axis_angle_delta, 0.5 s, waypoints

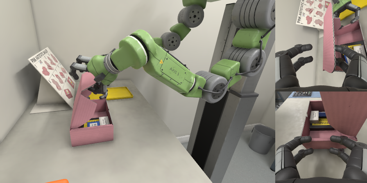R 616 -67 61, -4 82 -57, 100 5 1, 44, tips 18 -30 131, 18 30 131, -18 29 131, -18 -29 130. L 643 105 233, 57 -63 -52, -70 -5 -71, 43, tips 18 30 130, 18 -29 131, -18 -29 131, -18 29 131. Base. Camera 598 630 410, -26 -89 -39, -97 25 7

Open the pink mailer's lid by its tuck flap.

right position: -0.3 0.1 -1.1; rotation: -0.65 0.75 0.08 0.8; gripper: 4.8; thumb: 0.0 -0.2 0.3; index: 0.0 0.3 0.1; middle: 0.0 0.0 0.0; ring: 0.0 0.0 0.1
left position: 5.9 0.3 1.3; rotation: -0.33 0.91 -0.23 19.8; gripper: 4.3; thumb: 0.1 -0.1 0.0; index: 0.0 0.0 0.0; middle: 0.0 -0.1 0.0; ring: 0.0 0.1 0.0
base: 0.0 0.0 0.0
